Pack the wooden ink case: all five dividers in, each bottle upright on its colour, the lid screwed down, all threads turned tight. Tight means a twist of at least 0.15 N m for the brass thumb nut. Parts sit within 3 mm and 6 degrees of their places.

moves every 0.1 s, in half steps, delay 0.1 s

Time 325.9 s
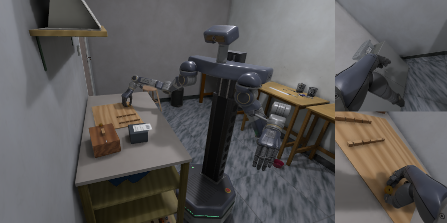C526 R418664614500600500434500425022t515528624i523563626m506566625r490540567l479539559e505622613 L599627397488598483558520579096t515512623i521394624m504394625r487393622l472396602e646647457

Rt500499500i500499500m500496500
Rt500499500m500496500
Rm500495500
Rm500495500
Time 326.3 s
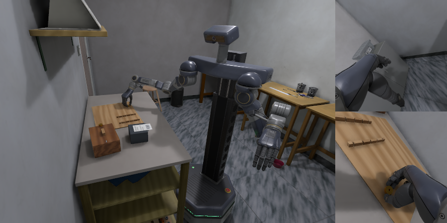C526 R418664614500600500433500425020t515527625i523563626m506562625r490540567l479539559e505622613 L599627397488598483558520579096t515512623i521394624m504394625r487393622l472396602e646647457

Rt500504499i500498499m500500499r500500499
Rt500510498i500495499m500499499r500500498l500500499
Rr500500497l500500497
Rt501510498i499495499m500496499r500500497l501500497
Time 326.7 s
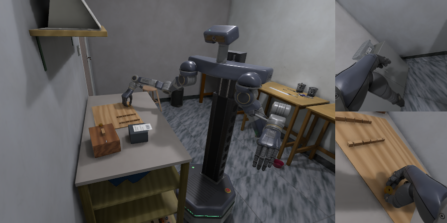C526 R418665614500600500433500425017t515529624i524562626m506561625r490540565l479539558e505622613 L599627397488598483558520579096t515512623i521394624m504394625r487393622l472396602e646647457

Rt501510497i499494498m500495498r500500497
Rt502511497i499493498r500500497l501501498
R503496500t502512497i499492498m500494498r500500497l500500498
R503482497r500500497l500500498
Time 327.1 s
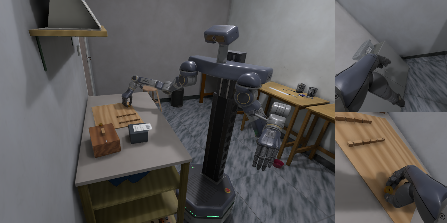C526 R418664614500600500433500425016t515529624i524561626m506560625r490540561l479540555e505622613 L599627397488598483558520579096t515512623i521394624m504394625r487393622l472396602e646647457

R504466490t501512497r500500497l500500498
R500462466500502503500
R500466439500504503500r500501498l500501498e506524487
R501472413500504500500e498546466
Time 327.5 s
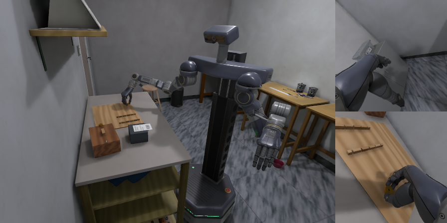C526 R418658606499600500432500426016t515529624i524561626m506560625r490540558l479540553e506624612 L599627397488598483558520579096t515512623i521394624m504394625r487393622l472396602e645647457

R503476396500506500500e489558448
R502478382500508500500t501514496i498492497r500501499l500501499e484558439
R501476374500508500500t501516496i498491497m499494497e485542447
R502478369498508499500t502518495i498490497m499493497r499501499l500501499e484524460
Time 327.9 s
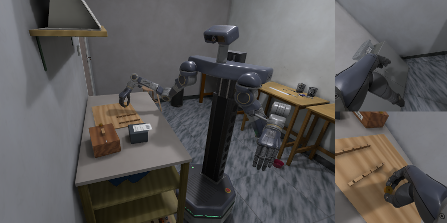C526 R418653581499600500429500430016t515529624i524561626m506560625r490541557l478541551e503635601 L599627397488598483558520579096t515512623i521394624m504394625r487393622l472396602e646647457

R502476369498508499500r499501499e481514467
R502476369500508500500t501515496i499491497m500494498e475508468
R501476371500508500500t501511497i499492497m500495498r500502499e468502467
R502476369497508500500e461496463
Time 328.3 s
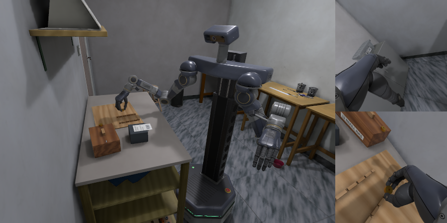C526 R419648553500600501424500435015t516530624i524561626m506560625r490542556l478542551e498637593 L599627397488598483558520579096t515512623i521394624m504394625r487393622l472396602e645647458

R502476369497508500500e455492461
R501476371500508500500t500512497
R501476371500510500500
R502476369499510502500
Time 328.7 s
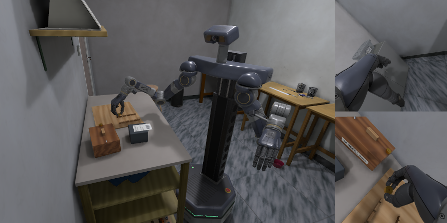C526 R419643524500600500420500440016t515529625i524561625m506560625r490543556l478542551e487634583 L599627397488598483558520579096t515512623i521394624m504394625r487393622l472396602e646647457

R502476369499508502500
R501476371499508502500e445462429
R501476371500508500500e449458424
R502480372500508500500t501514496e457458412
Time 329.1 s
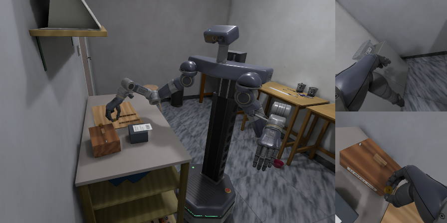C526 R419638495500600500417500445016t515529625i524560625m506560625r490543556l478542551e475626567 L599627397488598483558520579096t515512623i521394624m504394625r487393622l472396602e646647457

R502484372499508502500t501515495i498492497e466460407
R501488379499508502500t502517495i498491497m500494497e476460408
R501492389499508502500t502517495i498490497m500493497e485462410
R500496405499506502500e494468421
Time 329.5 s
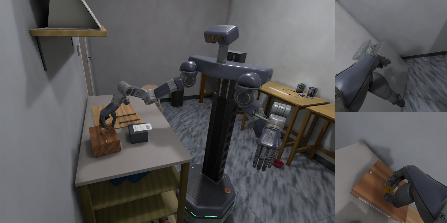C526 R419636468500600500413500450015t516530624i524561625m506560625r490543556l478542551e470617547 L599627397488598484558520579096t515512623i521394624m504394625r487393622l472396602e646647458

R502500422499504502500t501517495e500472433
R501508448499504502500
R502514470
R501512487t501514496i498491497m500495498
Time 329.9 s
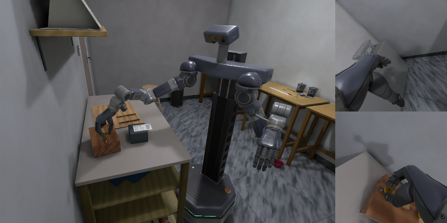C526 R420637455499600500412500452015t516530624i524561626m506560625r490543556l478542551e470613536 L599627397488598484558520579096t515512623i521394624m504394625r487393622l472396602e645647458

Rt500512497i498492497m500496498
hold
hold
hold
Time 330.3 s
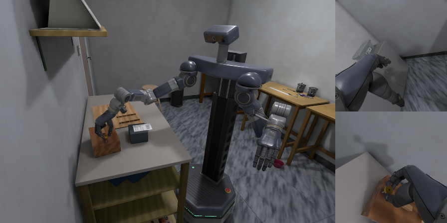C526 R419638454499600500412499452016t515529624i524560625m506560625r490543556l478542551e471614536 L599627397488598484558520579096t515512623i521394624m504394625r487393622l472396602e645647458

hold
R500498506
hold
hold
hold
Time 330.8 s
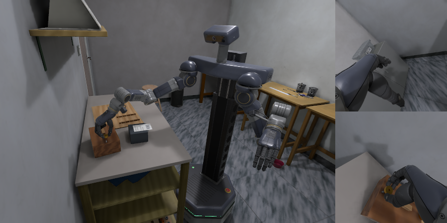C526 R419638455499600500412499452016t515529624i524560625m506560625r490543556l478542551e471614536 L599627397488598484558520579096t515512623i521394624m504394625r487393622l472396602e645647458

R502502501
R502506501500500497500
R499510502
R499510502500502497500
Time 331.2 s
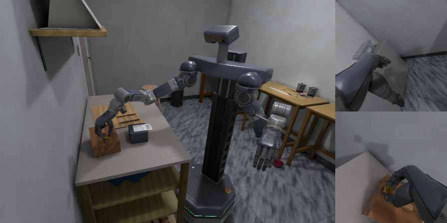C526 R419640455501600500412501452016t515529624i524560625m506560625r490543556l478542551e471614536 L599627397488598484558520579096t515512623i521394624m504394625r487393622l472396602e645647458

R500508500
R500508500500500497500
R502510501
R502510501501500498500
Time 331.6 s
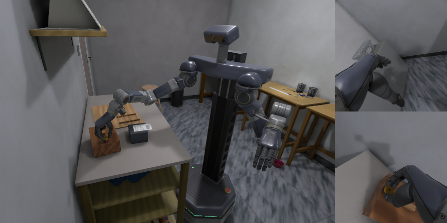C526 R419642454503600500412502453016t515529624i524560625m506560625r490543556l478542551e471615536 L599627397488598484558520579096t515512623i521394624m504394625r487393622l472396602e645647458

R500510503
R500508503
R500510503
R502510501
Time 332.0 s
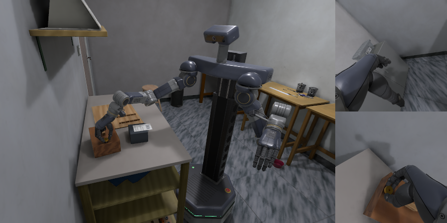C526 R419644454503600501412503453016t515529624i524561625m506560625r490543556l478542551e472616536 L599627397488598484558520579096t515512623i521394624m504394625r487393622l472396602e645647458

R502506501
Rt502514496m501497499
Rt502515496i498492498m501496499
Rt502517495i498491497m500495499
R502498501t502518494i498490496m500494498
hold
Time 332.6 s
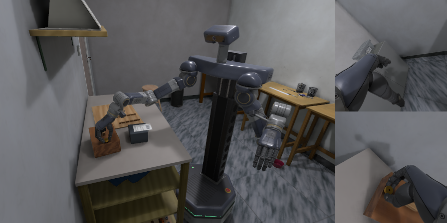C526 R419645454503600501412503453016t515529624i523561625m506560625r490543556l478542551e472616535 L599627397488598484558520579096t515512623i521394624m504394625r487393622l472396602e645647458

hold
Ri498490497
hold
R502500501t501509498i499495499m500497499
Rt500499500i500499500m500499500
Rt500498500i500501500m500501500
Rt500498500i500502500m500503500
Rt500497500i500504500m500504500
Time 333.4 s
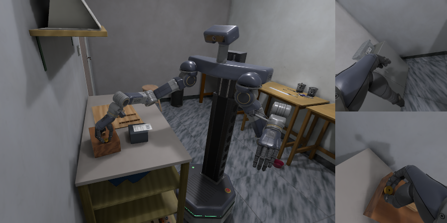C526 R419645454503600501412503453020t515527624i523562626m507561625r490543556l478542551e472616535 L599627397488598484558520579096t515512623i521394624m504394625r487393622l472396602e645647458

Rt500493500i500509500m500511500r500499502l500499501
R500498503t500492500i500510500m500512500r500496504l501497503
Rt500495500i500508500r500499505l500499504
Rr500499503l500499503
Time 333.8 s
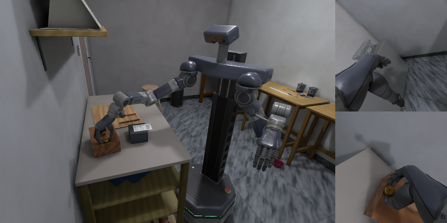C526 R419645454503600501412503453039t515519624i523573626m507574625r490541559l478540553e472616535 L599627397488598484558520579096t515512623i521394624m504394625r487393622l472396602e645647458

Rr500501505l501500505
hold
Rl501500504
R499498502499500502500r500500502l500500502
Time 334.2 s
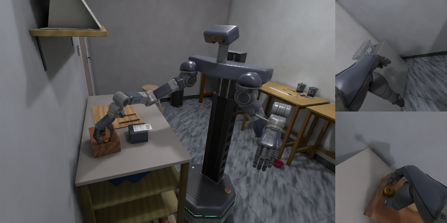C526 R419645454503600501412503453040t515519624i523574626m507575625r490541564l479539559e472616535 L599627397488598484558520579096t515512623i521394624m504394625r487393622l472396602e645647458

R494494498499500504500
R494494498499500504500r500499501
Rr500499501
hold
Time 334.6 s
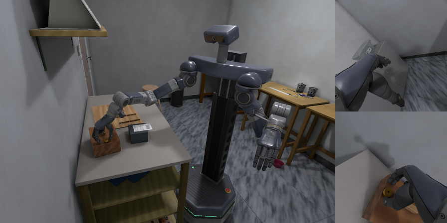C526 R418644454501600500412501453040t515519624i523574626m507575625r490540566l479539560e472615535 L599627397488598484558520579096t515512623i521394624m504394625r487393622l472396602e645647458

hold
R497500492499500502500
R494500479
R493498475
R490498481
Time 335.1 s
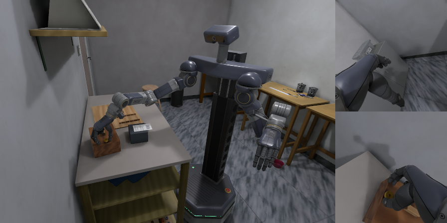C526 R417644450500600500412500453044t515516625i523574626m507575625r490540566l479539560e472614532 L599627397488598484558520579096t515512623i521394624m504394625r487393622l472396602e645647458

R485498487t500505500
R481498491t500506499
R479498500t499507499
R479498506
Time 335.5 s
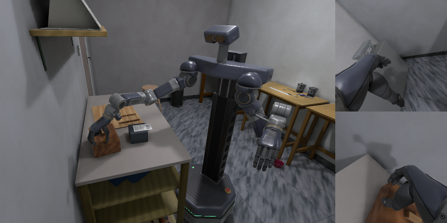C526 R413644447500600500412500453041t518519624i523574626m507575625r490540566l479539560e472611528 L599627397488598484558520579096t515512623i521394624m504394625r487393622l472396602e645647458

R481500513t496504499
R483500520
R486500525t495500500
R495500527t495498501
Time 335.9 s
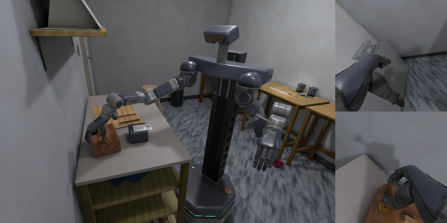C526 R410644450500600500412500453035t515524623i523574626m507575625r490540566l479539560e472610529 L599627397488598484558520579096t515512623i521394624m504394625r487393622l472396602e645647458

R505500525t497496501
R510500522t498495501
R515500516t500495500
R519500511
